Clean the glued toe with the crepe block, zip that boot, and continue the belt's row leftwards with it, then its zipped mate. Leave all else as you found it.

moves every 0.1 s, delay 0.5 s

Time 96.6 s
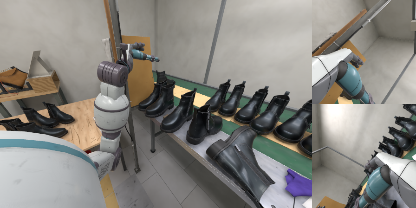C528 R598550271444485581583492556119t521486652i530630654m506630655e580631124 L491503400580500561556540427119t521513652i530370654m506370654e437627337 E552529

hold
R500499500 L500499500
R500495500e501495499 L500495500e509497500
R500490500e501489498 L500490499e517494499
R500486499e501484498 L500485499e518490497
R500482499e500481498 L500483499e516486497
R500478500e502478499 L499479500e515481498
R500475500e503477501 L499475500e515478501
R500473500e504477502 L500473500e515476503
R500475500500500499500e503478501 L500474500e513477502
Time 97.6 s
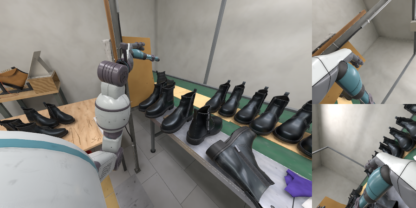C528 R598549271444485581583492556119t521486652i530630654m506630655e581630125 L491503400580500561556540427119t521513652i530370654m506370654e441627337 E552529

R500478500e501478500 L500477500500500499500e510479499
R500478500e501478500 L500477500e510479499
R499477500e501478500 L500477500e510479499
R500477500e501478500 L500477500e509479499
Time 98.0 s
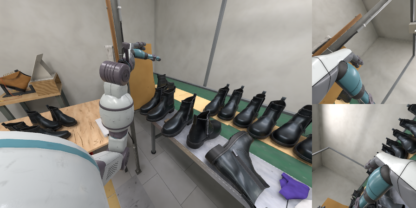C528 R600549272444484581583492556119t521486652i530630654m506630655e583630126 L493502401580500561556540427119t521513652i530370654m506370654e450628339 E552529

R500479500e500479499 L500480500e508480497
R500478500e500479499 L500479499e509480497
R500479500e499478499 L500479499501500500500e509480496
R500478500e500477499 L499477499e509478497
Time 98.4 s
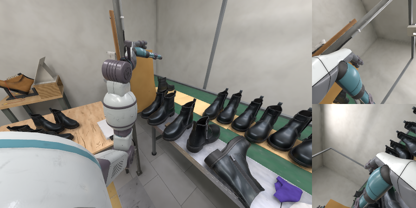C528 R602547274443485581582492556119t521486652i530630654m506630655e586630128 L494501402580499561556539427119t521513652i530370654m506370654e456627340 E552529

R500478500501500500500e499478498 L499478500e508479497
R500477499e499477499 L499477500e508477497
R500479500e498477498 L500479500e508479495
R500478500e499476499 L499478499e509478494
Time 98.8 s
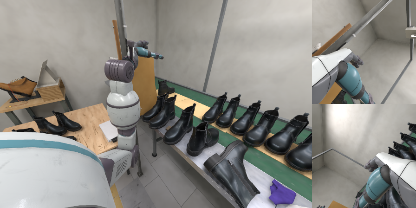C528 R603547275443485581582492556119t521486652i530630654m506630655e588630129 L496501403580499561556539427119t521513652i530370654m506370654e462628341 E552529

R499477499e499475499 L499478499e509477494
R499477499e498475498 L500478500e509477493
R500479500e498475497 L500479500e509478491
R500479500e497474497 L499479499e509478490
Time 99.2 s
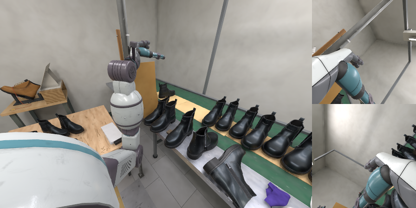C528 R606547277443484581582491556119t521486652i530630654m506630655e590630130 L498501405580499561556540427119t521514652i530370654m506370654e468628342 E552529

R500479500e497474497 L500479499500500499500e509478489
R500479500e497474497 L500478499e510476489
R500480500e497474497 L500479500500500500500e510476488
R500480499e496474496 L500480500e511476486
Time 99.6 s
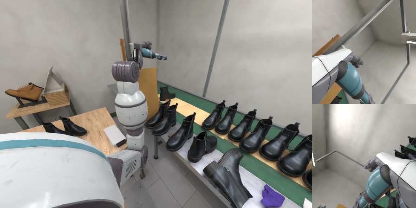C528 R609549279443484581582491556119t521486652i530630654m506630655e593630132 L501502407580499561556540427119t521514652i530370654m506370654e475629341 E552529

R500482500e495474496 L501483501e511478483
R501487500e493475495 L502487501e510480480
R501493500e492479494 L502492501499500501500e508484478
R501498501499501501500e494487496 L503497502e508489484
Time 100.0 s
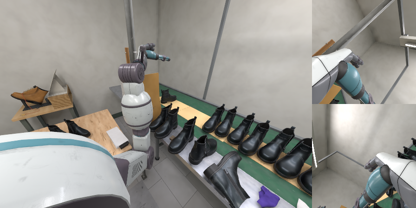C528 R613551283443484581582491556119t521486652i530630654m506630655e597630135 L506504411580498561556539427119t521514652i530370654m506370654e484631341 E552529

R501502501e498495499 L503502502499500501500e507496492
R502504501e500501500 Le504500498
Re502500502 L500498501
hold
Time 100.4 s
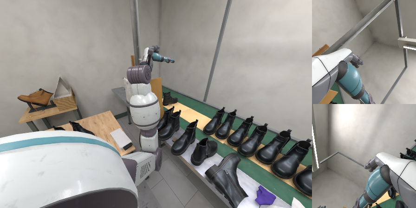C528 R620554288443484581582491556119t521486652i530630654m506630655e602630138 L513507417580498560556540427119t521514652i530370654m506370654e495632339 E552529

R499498500499500500500
E499500
E484505
E457513
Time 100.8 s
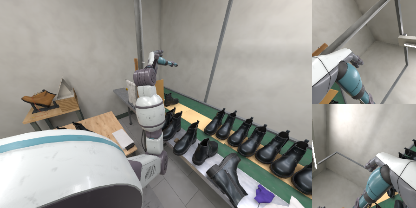C528 R624559291444484581583493556119t521486652i530630654m506630655e603631140 L518512420580500560555540427119t521514652i530370654m506370654e501634336 E552529

E422524
E394532
E378537
E380536
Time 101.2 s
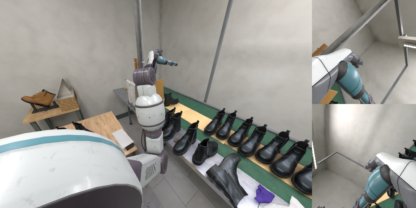C528 R624558291444485581583493556119t521486652i530630654m506630655e603630140 L517511420580500561556540427119t521514652i530370654m506370654e501633337 E552529

E399531
E432520
hold
hold
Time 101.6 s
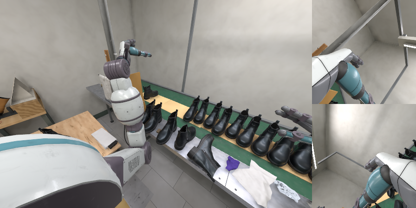C533 R603556322425485564565493575119t521486652i530630654m506630655e622628170 L466509418561500579573540444119t521514652i530370654m506370654e472631334 E537533

hold
hold
hold
hold
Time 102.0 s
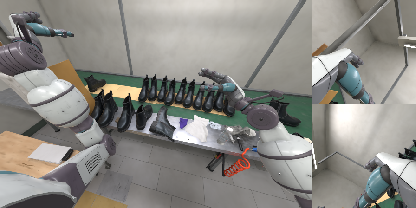C541 R551553359404485524526493596119t521486652i530630654m506630655e635625231 L385506385520500598590540482119t521514652i530370654m506370654e428628312 E511541

hold
Ri499500500m500497500
Ri497500500m500476497
Ri494500499m501442479
Ri493500499m502432450
Rm502451445
Rm502480460
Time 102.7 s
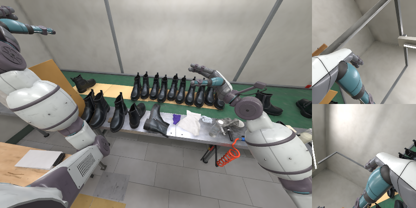C541 R544552361403485519521493598119t521486652i530630654m506630655e635625238 L378506379515500599591540486119t521514652i530370654m506370654e424628308 E508542

Rm501496484
Rm500499495
Rm500500498
hold
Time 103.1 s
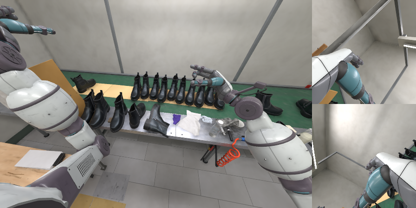C541 R544552361403485519521493598090t521486652i523629653m507564621e635625238 L378506379515500599591540486119t521514652i530370654m506370654e424628308 E508542

hold
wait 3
R476512498499499491500t500501500i499493502 L501512499494502506500t500499500i500501500m500501500
R452525496497499481500t500504501i499489502 L502524498487503512500t500496501i500504501m500504500
R439529495496500477500t500507501i500486501 L500529497484504514500t500493501i500507501m500508500
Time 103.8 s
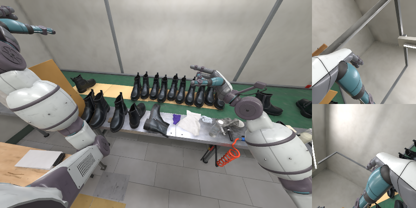C541 R544552361403485519521493598085t521486652i522629653m508554593e635625238 L378506379515500599591540486119t521514652i530370654m506370654e424628308 E508542

R439528495496500476500t500510501i500487500 L499528497485504514500t500490501i500509501m500510500
R441529496496500476500t500511501i500489500 L502529497485505515500t500489500i500510500m500511500
R443530497496500476500t500511500i500490500 L505528498484505515500t500489500i500510500m500511500
R442529496496500476500t500511500i500489500 L505528498484505515500t500496501i500502500m500502500
R441529496496500476500t500511500i500495500 L503528499484505514500t500484501i500510501m500506500
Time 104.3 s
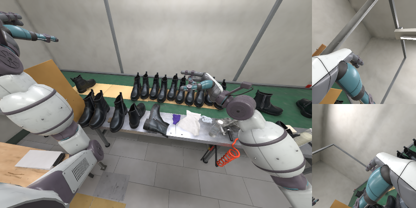C541 R531560360402502519518492598079t521489652i521621655m508554593e632626242 L378513378517513598586547479118t522511652i530373654m506372654e417630303 E508542

R439530496496500476500t500511500i500494500 L502529499484505514500t500498500i500501500m500502500
R439530497496500476500t500511500i500496500 L502529499484505514500t500496500i500502500
R440530497496500476500t500502500i500494500 L503529498484504514500t500487499i500509500m500507500
R441530497496500477500t501512499i502484498m500500497e447484550 L504529498484504514500t500503499i500500499m500501500
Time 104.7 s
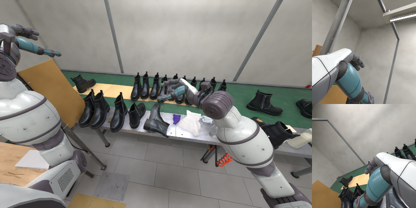C541 R506574358409536518516492598058t522502653i521606654m508554593e621628258 L380526377516538591572558462091t522498653i530386655m506386654e401632291 E508542

R442531500496500477500t499500500i500499500m501500500e445482546 L505529499484505514500
R444533503496499478500t499500500m500500501e443482540 L505529500484505514500m500497500
R446535507496499480500t500498500i499508501e444483533 L504529500485505514500
R448537510497500481500e445483528 L504528499486504513500t500502500
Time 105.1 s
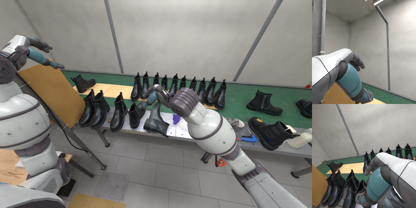C541 R481589357426566515513492599041t522515653i521599654m508554593e603627280 L381539376511561578557561444083t522492654i530389655m506388654e388631281 E508542

R451536513497500482500e446483523 L502517499491503508500
R453537515497500483500e448481520
R453537516498500484500e456463528
R454538516498500485500e460444536 L500500500500500500500
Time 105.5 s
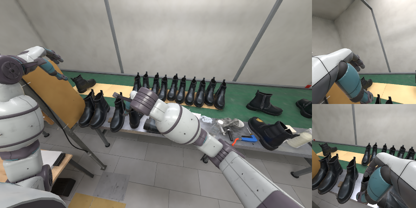C541 R457604357451587510511494599038t521517653i522596654m509554593e580621299 L383553376500579561540556428084t522494653i530389654m506389654e376627273 E508542

R454538517497500485500e454434535
R458536517497500486500e448439525
R474521511499500492500e465462513 L500500500
R491506504500500498500
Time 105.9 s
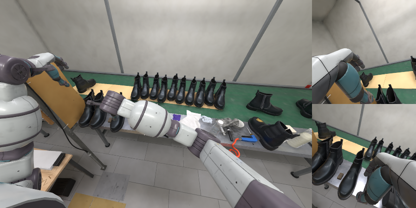C541 R437621363476597506509496600037t522518653i521597654m508554593e556614309 L383559375493585553532552421086t521496653i530389654m506389654e370623269 E508542

hold
hold
hold
hold
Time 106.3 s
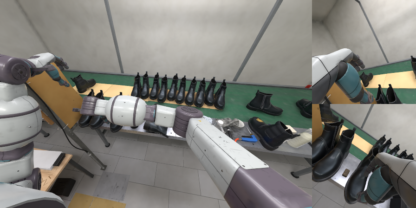C541 R420636369499600503509497600037t522518653i522597654m508554593e536588322 L383559375493585553532552421086t521496653i530389654m506389654e370623269 E508542

R497501500 L497501501
R498501500 L498501501
hold
R500500500
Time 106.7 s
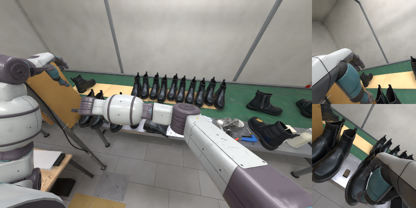C541 R419637370499600503509497600037t522518653i522597654m508554593e532585324 L383559375493585553532552421086t521496653i530389654m506389654e370623270 E508542

hold
hold
R488509514500498502500
R476517528500496503500
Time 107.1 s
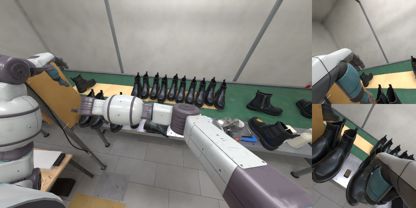C541 R419637370499600503509497600037t522518653i522597654m508554593e532585324 L383559375493585553532552421086t521496653i530389654m506389654e370623269 E508542

R472521534500495503500 L499501500
R474522533501496504500e475500493
R483528526501497504500e481504493
R491532518e487509492
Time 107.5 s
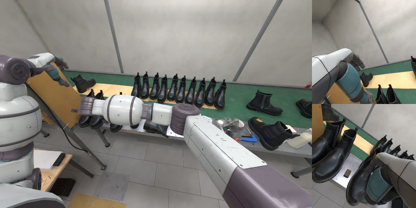C541 R418637370498600503508497600037t522518653i521597654m508554593e532585324 L383559375493585553532552421086t521496653i530389654m506389654e370623269 E508542

R497534511e491514491
R500532507e493513492
R500530504
R499525502
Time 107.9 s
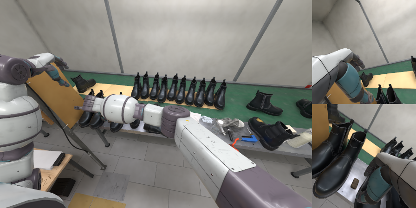C541 R407647384494600502502498600037t522518653i522597654m508554593e522586321 L383559375493585553532552421086t521496653i530389654m506389654e371624269 E508542

R499515500
hold
hold
Rt500503500i500499500
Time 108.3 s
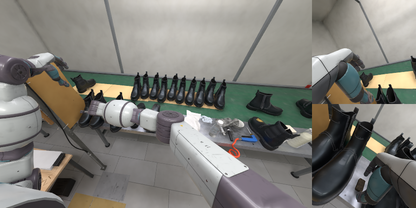C541 R405661389493600502501498600037t522518653i522597654m508554593e516590317 L383559375493585553532552421086t521496653i530389654m506389654e370624269 E508542

Rt499506500i500495500
hold
Ri500495500
Ri500495500
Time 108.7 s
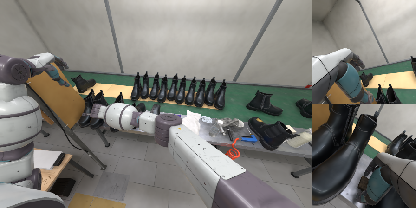C541 R405666389493600502501498600037t522518653i522597654m508554593e514593315 L383559375493585553532552421086t521496653i530389654m506389654e370624269 E508542

Rt500504500
Ri500495500
Rt500505500i500495500
hold
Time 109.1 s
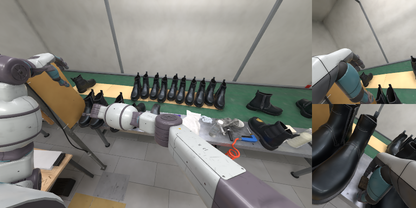C541 R405665389493600502501498600033t521521653i522593655m508554593e514593315 L383559375493585553532552421086t521496653i530389654m506389654e370624269 E508542

Rt500505500i500495500
Rt500501500i500499500
Rt501508499i501493499m500500498
Rt501516497i502486496m500499496
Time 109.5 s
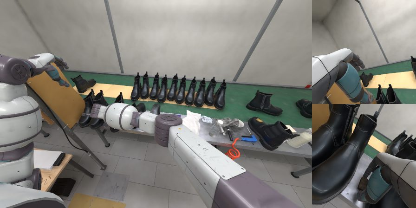C541 R405665389493600502501498600029t521522653i522589655m508554593e514593315 L383559375493585553532552421086t521496653i530389654m506389654e370624269 E508542

Rt502523495i503480494
Rm500500496
Rt502523495i503481495m500500496
Rt502522496m500500496
Rt502521496m500500496
Rm500500496
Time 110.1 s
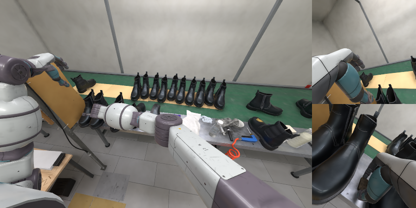C541 R405665389493600502501498600024t521524653i523584654m508554591e514593315 L383559375493585553532552421086t521496653i530389654m506389654e370624269 E508542

R500499501
R501487500m500500496
R501471499
R501455495e512481512
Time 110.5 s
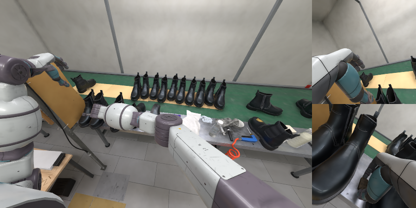C541 R405666389493600502501498600022t521526653i523583654m509554586e514593315 L383559375493585553532552421086t521496653i530389654m506389654e370624269 E508542

R501448490500499500500m500502498e513477514
R504442487499495500500e519477516
R510442486498490499500e528477517
R522444486496481499500e545465523
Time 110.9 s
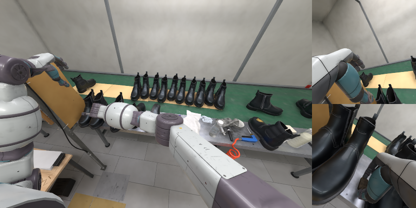C541 R405662389493600502501498600022t521526653i523583654m509554581e515592315 L383559375493585553532552421086t521496653i530389654m506389654e371624269 E508542

R532446487495474499500e558459523
R540447487494470499500e564451520
R543450486493469500500e563455514 L506500500499502501500t500497500i500503500m500502500
R547454488493470500500e563468506 L527500501498510502500t500496500m500501500
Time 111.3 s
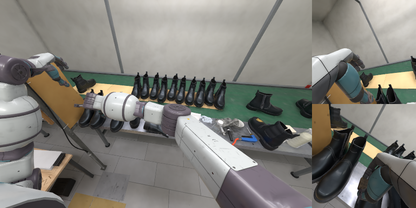C541 R406639385492600503497497600023t521526653i523583654m509556579e522584322 L383559375493585553532552421086t521496653i530389654m506389654e371624269 E508542

R552463491494471500500e561484500 L551502502496519504500t500491501i500506501m500503500
R559474495494473501500e561495494 L563502504494524506500t500498500i500502500m500501500
R565485500495477502500e560502490 L566501504494526506500t500501500i500499500m500501500
R567495503495481503500e558508486 L566501504494526506500i500498500
